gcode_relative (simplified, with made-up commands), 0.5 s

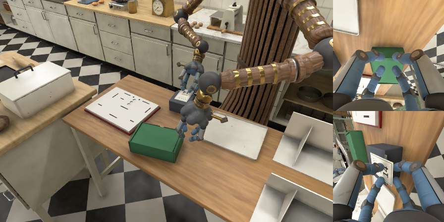R 463 168 81, 49 58 -65, -84 11 -54, 38, tips 0 -29 179, 28 0 179, 0 29 179, -29 0 179. L 587 571 143, 21 -12 -97, -23 96 -17, 35, tips 0 27 179, 27 0 178, 0 -27 178, -27 0 179. Base. Camera 821 1230 863, -16 -75 -65, -97 23 -3

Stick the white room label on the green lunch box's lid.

T1 G91 G1 X0.0 Y0.0 Z0.0 A0.0 B0.0 C0.0 S28.0
T1 M100 (thumb) 0.0 5.0 0.6
T1 M100 (index) -5.9 0.0 0.0
T1 M100 (middle) 0.0 -5.5 -0.3
T1 M100 (ring) 5.9 0.0 0.0
T2 G91 G1 X0.0 Y0.0 Z0.0 A0.0 B0.0 C0.0 S34.7
